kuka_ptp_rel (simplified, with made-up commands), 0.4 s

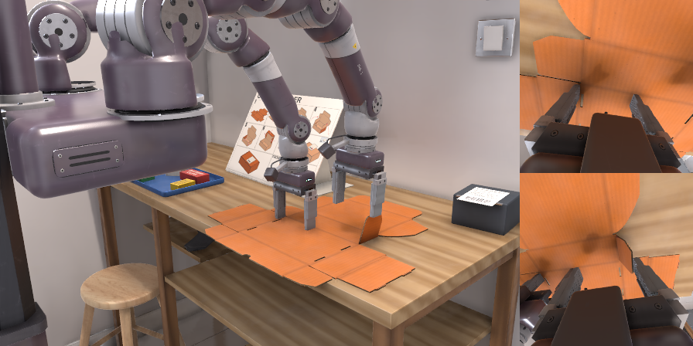R joints -10 70 12 59 4 38 7, 558 -93 82, 0 4 -100, 0 -100 -4, 94. L joints -15 76 15 59 0 29 16, 519 64 15, 0 0 -100, 1 -100 0, 93. Torso joints 854. Base. Camera -215 -734 428, 60 76 -26, 78 -63 -3

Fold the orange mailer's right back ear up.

R: PTP_REL {A1 -1.85, A2 3.46, A3 -0.81, A4 -3.29, A5 3.88, A6 0.51, A7 -1.06}
R: GRIP(46.8)
L: PTP_REL {A1 -0.04, A2 0.03, A3 -0.03, A4 -0.05, A5 -0.04, A6 0.06, A7 0.07}
L: GRIP(94.0)
